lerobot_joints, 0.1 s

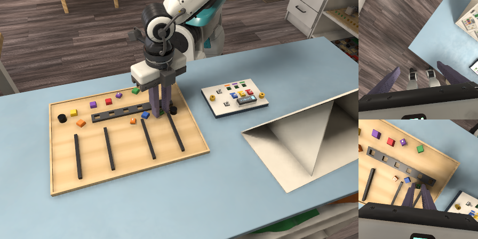R joints 104 37 117 107 89 53 67, 107 -609 25, 0 -1 -100, 48 88 -1, 21. L joints 99 12 -87 88 99 -95 77, 441 0 234, 0 0 -100, 0 -100 0, 128. Torso joints 389. Base. Camera 342 -1037 552, -25 60 -76, 91 41 3
{"right_j1.pos": 104.3, "right_j2.pos": 36.8, "right_j3.pos": 116.6, "right_j4.pos": 107.4, "right_j5.pos": 88.7, "right_j6.pos": 52.8, "right_j7.pos": 67.5, "right_grip.pos": 17, "left_j1.pos": 99.0, "left_j2.pos": 12.0, "left_j3.pos": -86.8, "left_j4.pos": 88.1, "left_j5.pos": 98.6, "left_j6.pos": -95.3, "left_j7.pos": 76.9, "left_grip.pos": 100, "t1.pos": 388.7, "forward.pos": 0.0, "left.pos": 0.0, "turn_left.pos": 0.0}

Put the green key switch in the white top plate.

{"right_j1.pos": 104.3, "right_j2.pos": 36.8, "right_j3.pos": 116.6, "right_j4.pos": 107.5, "right_j5.pos": 88.7, "right_j6.pos": 52.8, "right_j7.pos": 67.5, "right_grip.pos": 14, "left_j1.pos": 98.9, "left_j2.pos": 12.0, "left_j3.pos": -86.8, "left_j4.pos": 88.1, "left_j5.pos": 98.6, "left_j6.pos": -95.3, "left_j7.pos": 76.9, "left_grip.pos": 100, "t1.pos": 388.7, "forward.pos": 0.1, "left.pos": -0.1, "turn_left.pos": 0.0}
